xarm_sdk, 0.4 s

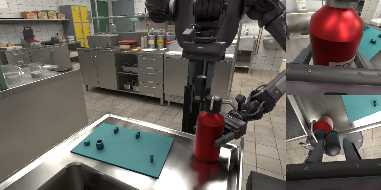R 497 -25 1125, 0 -1 -100, -42 -91 1, 42. L 512 12 946, 63 -75 -17, -77 -64 0, 84. Base. Camera 1043 -62 1299, -89 -24 -38, -25 97 -3
right.set_servo_cartesian([496.5, -25.0, 1124.6, 179.7, -0.1, -24.8])
right.set_gripper_position(325)
left.set_servo_cartesian([511.5, 12.2, 946.1, -179.6, -80.2, -50.4])
left.set_gripper_position(650)
base.move(0.0, 0.0, 0.0)

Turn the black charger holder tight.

right.set_servo_cartesian([496.5, -25.2, 1124.9, 179.7, 0.1, 25.7])
right.set_gripper_position(155)
left.set_servo_cartesian([511.5, 12.2, 946.3, -180.5, -80.1, -49.5])
left.set_gripper_position(464)
base.move(-0.1, 0.0, 0.0)
